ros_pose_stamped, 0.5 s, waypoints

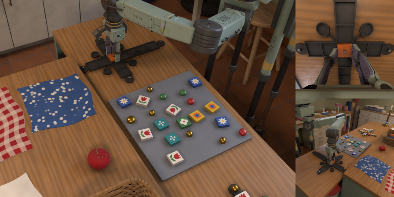R 636 -277 30, 0 -1 -100, -27 -96 1, 40. Camera 1446 625 1054, -52 -45 -73, -70 72 5
pose: {position: {x: 0.6356, y: -0.2773, z: 0.0296}, orientation: {x: 0.991, y: -0.134, z: 0.001, w: 0.003}}
gripper: {position: 0.0398}

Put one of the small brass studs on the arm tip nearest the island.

pose: {position: {x: 0.6365, y: -0.2734, z: 0.0387}, orientation: {x: 0.990, y: -0.143, z: 0.001, w: 0.003}}
gripper: {position: 0.0304}
